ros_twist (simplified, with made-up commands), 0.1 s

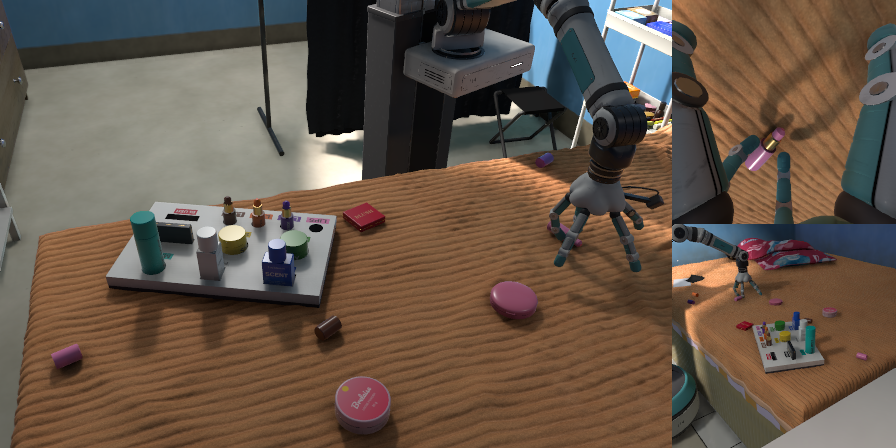R 680 -279 676, 0 0 -100, -43 -90 0, 158, tips 0 -119 127, 112 -36 129, 69 95 129, -24 33 146, -39 -13 147. Base. Camera 1111 -1251 1398, -63 50 -59, 62 79 1

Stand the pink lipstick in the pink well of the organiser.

twist: {linear: {x: -0.001, y: -0.002, z: -0.032}, angular: {x: 0.00, y: 0.00, z: 0.00}}
gripper: {position: 0.158}
thumb: {thumb_x: 0.000, thumb_y: 0.000, thumb_z: 0.000}
index: {index_x: 0.000, index_y: 0.000, index_z: 0.000}
middle: {middle_x: 0.000, middle_y: 0.000, middle_z: 0.000}
ring: {ring_x: 0.000, ring_y: 0.000, ring_z: 0.000}
little: {little_x: 0.000, little_y: 0.000, little_z: 0.000}
cmd_vel: {linear: {x: 0.000, y: 0.000}, angular: {z: 0.00}}
